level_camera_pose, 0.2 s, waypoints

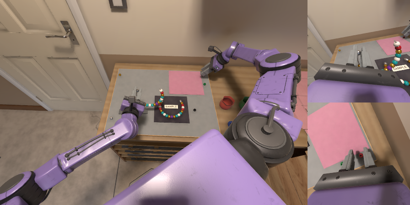R 312 653 631, -48 87 15, 30 0 95, 30. L -78 543 402, 13 15 98, 93 32 -17, 13. Base. Head -32 58. Camera 1504, 0 85 53, 100 0 0
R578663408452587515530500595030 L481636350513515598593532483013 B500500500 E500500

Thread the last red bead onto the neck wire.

R578664408452586515530500595030 L481636350513515598593532483000
